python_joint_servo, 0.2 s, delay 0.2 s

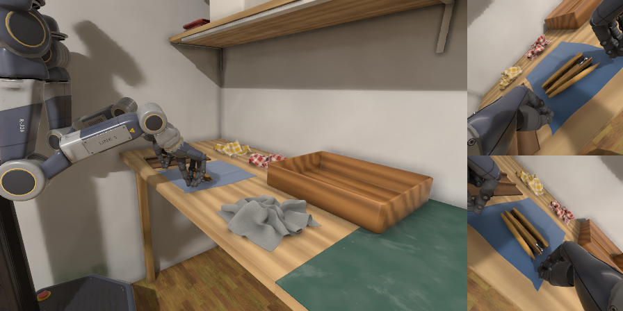R joints -39 -1 45 111 16 -75 -24, 437 -193 789, 2 0 -100, 95 32 2, 0, tips 14 43 125, 22 50 125, 3 47 126, -12 47 122, -27 49 109. L joints -17 4 -24 106 -22 -80 39, 407 13 789, 2 -1 -100, -100 2 -2, 0, tips 16 -42 125, 25 -48 125, 6 -47 126, -10 -42 56, -22 -42 51. Torso joints 554. Base. Camera 226 -893 1070, 44 86 -27, 89 -46 1
right.servo_j([-0.673, -0.023, 0.793, 1.931, 0.288, -1.304, -0.425])
right.gripper.move(0.000)
right.move_thumb(0.014, 0.043, 0.125)
right.move_index(0.022, 0.050, 0.125)
right.move_middle(0.003, 0.047, 0.126)
right.move_ring(-0.012, 0.047, 0.122)
right.move_little(-0.027, 0.049, 0.109)
left.servo_j([-0.303, 0.066, -0.422, 1.856, -0.390, -1.390, 0.676])
left.gripper.move(0.000)
left.move_thumb(0.016, -0.042, 0.125)
left.move_index(0.025, -0.048, 0.125)
left.move_middle(0.006, -0.047, 0.126)
left.move_ring(-0.010, -0.042, 0.056)
left.move_little(-0.022, -0.042, 0.051)
torso.move(0.554)
base.move(0.000, 0.000, 0.000)

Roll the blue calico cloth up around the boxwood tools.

right.servo_j([-0.669, -0.008, 0.797, 1.936, 0.282, -1.323, -0.432])
right.move_thumb(0.015, 0.044, 0.124)
right.move_index(0.021, 0.051, 0.125)
right.move_middle(0.004, 0.050, 0.126)
right.move_ring(-0.012, 0.051, 0.122)
right.move_little(-0.027, 0.053, 0.109)
left.servo_j([-0.305, 0.076, -0.423, 1.863, -0.386, -1.406, 0.671])
left.move_thumb(0.015, -0.043, 0.124)
left.move_index(0.024, -0.050, 0.125)
left.move_middle(0.006, -0.050, 0.125)
left.move_ring(-0.010, -0.041, 0.063)
left.move_little(-0.021, -0.040, 0.057)
